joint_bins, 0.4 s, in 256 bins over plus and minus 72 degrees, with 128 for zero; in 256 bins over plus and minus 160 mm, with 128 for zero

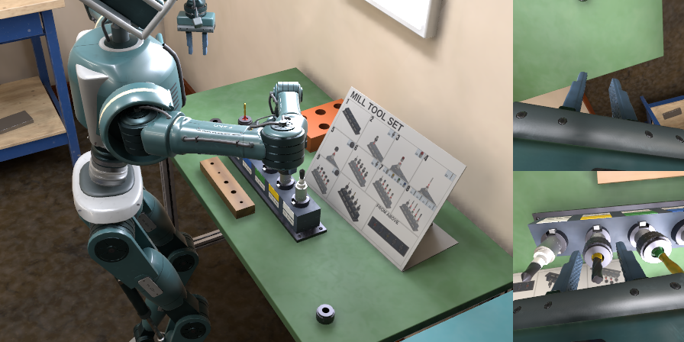R joints 96 33 -104 111 -89 78 -126, 404 -98 962, 0 0 -100, -40 92 0, 50. L joints 114 109 -103 128 -90 103 -88, 258 449 1027, -1 0 -100, -95 30 1, 34. Torso joints 431. Base. Camera 35 -1441 2014, 17 77 -61, 98 -21 0

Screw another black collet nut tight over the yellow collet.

127 129 130 128 127 129 80 71 128 128 128 128 128 128 128 78 128 128 128 128
